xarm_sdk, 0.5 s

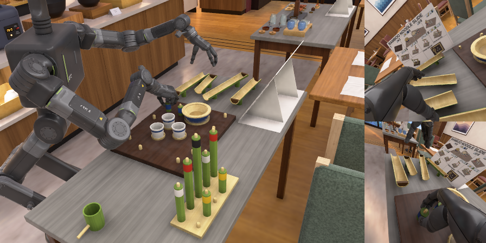R 433 156 63, -2 28 -96, 96 28 6, 19, tips 15 29 124, 24 62 125, 6 64 125, -10 43 56, -22 42 51. L 610 354 174, 0 0 -100, -93 36 0, 96, tips 15 12 123, 21 -106 124, 4 -106 125, -13 -107 122, -28 -104 102. Base. Camera 566 -1156 801, -5 84 -54, 100 1 -6
right.set_servo_cartesian([433.1, 155.6, 63.2, 176.6, -15.7, 107.0])
right.set_gripper_position(169)
right.move_thumb(14.6, 28.9, 124.0)
right.move_index(23.6, 62.0, 125.1)
right.move_middle(6.3, 63.9, 125.2)
right.move_ring(-9.7, 43.2, 55.7)
right.move_little(-21.9, 41.9, 50.7)
left.set_servo_cartesian([609.7, 353.7, 174.2, 180.0, -0.1, -110.8])
left.set_gripper_position(850)
left.move_thumb(15.0, 12.0, 123.1)
left.move_index(21.1, -105.7, 124.2)
left.move_middle(4.0, -106.2, 125.3)
left.move_ring(-12.5, -106.9, 121.5)
left.move_little(-28.1, -104.4, 102.2)
base.move(0.0, 0.0, 0.0)

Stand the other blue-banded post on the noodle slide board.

right.set_servo_cartesian([433.8, 155.4, 60.7, 176.5, -15.7, 107.0])
right.set_gripper_position(41)
right.move_thumb(14.7, 38.8, 121.3)
right.move_index(23.2, 58.3, 123.9)
right.move_middle(6.1, 58.5, 123.2)
right.move_ring(-9.8, 43.4, 55.6)
right.move_little(-21.5, 41.7, 50.9)
left.set_servo_cartesian([609.7, 353.8, 174.2, 180.0, -0.1, -110.8])
base.move(-0.1, 0.3, 0.0)
